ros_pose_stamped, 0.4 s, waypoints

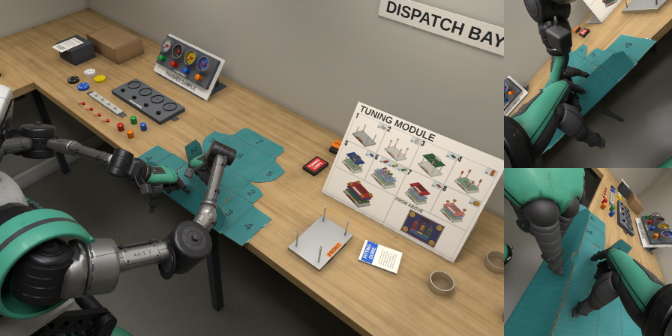R 566 -10 892, 1 0 -100, 12 99 0, 74, tips 13 -14 122, 15 108 123, 6 44 74, -10 40 66, -22 39 60. L 437 -21 934, 2 -1 -100, -98 20 -2, 72, tips 15 12 123, 15 -107 123, 6 -43 74, -10 -41 66, -22 -39 60. Base. Camera -52 -802 1886, 54 50 -68, 68 -74 0
right_pose: {position: {x: 0.5664, y: -0.0095, z: 0.8919}, orientation: {x: 0.058, y: 0.998, z: 0.000, w: 0.003}}
right_gripper: {position: 0.0744}
right_thumb: {thumb_x: 0.0128, thumb_y: -0.0135, thumb_z: 0.1221}
right_index: {index_x: 0.0154, index_y: 0.1082, index_z: 0.1226}
right_middle: {middle_x: 0.0059, middle_y: 0.0435, middle_z: 0.0740}
right_ring: {ring_x: -0.0103, ring_y: 0.0401, ring_z: 0.0665}
right_little: {little_x: -0.0216, little_y: 0.0391, little_z: 0.0599}
left_pose: {position: {x: 0.4375, y: -0.0211, z: 0.9342}, orientation: {x: -0.634, y: 0.773, z: -0.010, w: 0.006}}
left_gripper: {position: 0.0723}
left_thumb: {thumb_x: 0.0152, thumb_y: 0.0123, thumb_z: 0.1227}
left_index: {index_x: 0.0149, index_y: -0.1066, index_z: 0.1233}
left_middle: {middle_x: 0.0060, middle_y: -0.0433, middle_z: 0.0741}
left_ring: {ring_x: -0.0098, ring_y: -0.0405, ring_z: 0.0662}
left_little: {little_x: -0.0216, little_y: -0.0395, little_z: 0.0596}
base: {forward: 0.0000, left: 0.0000, turn_left: 0.000}

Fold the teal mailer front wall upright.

right_pose: {position: {x: 0.5647, y: -0.0110, z: 0.8846}, orientation: {x: 0.061, y: 0.998, z: 0.001, w: -0.001}}
right_gripper: {position: 0.0569}
right_thumb: {thumb_x: 0.0208, thumb_y: -0.0082, thumb_z: 0.1234}
right_index: {index_x: 0.0167, index_y: 0.1012, index_z: 0.1256}
right_ring: {ring_x: -0.0104, ring_y: 0.0402, ring_z: 0.0671}
right_little: {little_x: -0.0213, little_y: 0.0392, little_z: 0.0599}
left_pose: {position: {x: 0.4523, y: -0.0206, z: 0.9210}, orientation: {x: -0.635, y: 0.773, z: 0.013, w: -0.013}}
left_gripper: {position: 0.0761}
left_thumb: {thumb_x: 0.0152, thumb_y: 0.0124, thumb_z: 0.1226}
left_index: {index_x: 0.0147, index_y: -0.1152, index_z: 0.1191}
left_middle: {middle_x: 0.0060, middle_y: -0.0433, middle_z: 0.0742}
left_little: {little_x: -0.0210, little_y: -0.0392, little_z: 0.0589}
base: {forward: -0.0001, left: 0.0000, turn_left: 0.000}
